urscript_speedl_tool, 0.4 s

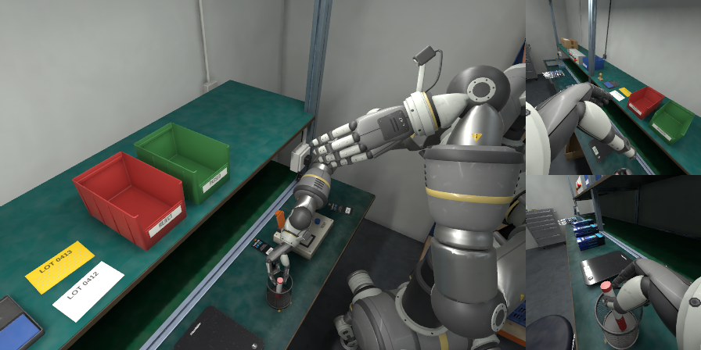R 56 886 568, 14 70 -70, -98 0 -20, 5, tips 14 27 104, 13 51 105, 5 38 53, -8 36 47, -19 35 43. L 129 302 471, -46 65 61, 80 0 60, 81, tips 13 10 103, 18 -89 104, 3 -89 105, -11 -90 102, -24 -88 86. Camera 1006, 0 64 77, 100 -1 0

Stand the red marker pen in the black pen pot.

speedl(in_tool([0.002, 0.000, -0.001, 0.00, 0.00, 0.00]), a=5) # right
rq_move(234) # right
set_thumb([-0.002, -0.029, 0.008]) # right
set_index([-0.004, 0.028, 0.009]) # right
set_middle([0.000, 0.000, 0.000]) # right
set_ring([0.000, 0.000, 0.000]) # right
set_little([0.000, 0.000, 0.000]) # right
speedl(in_tool([0.000, 0.000, 0.000, 0.00, 0.00, 0.00]), a=5) # left
rq_move(0) # left
set_thumb([0.000, 0.000, 0.000]) # left
set_index([0.000, 0.000, 0.000]) # left
set_middle([0.000, 0.000, 0.000]) # left
set_ring([0.000, 0.000, 0.000]) # left
set_little([0.000, 0.000, 0.000]) # left
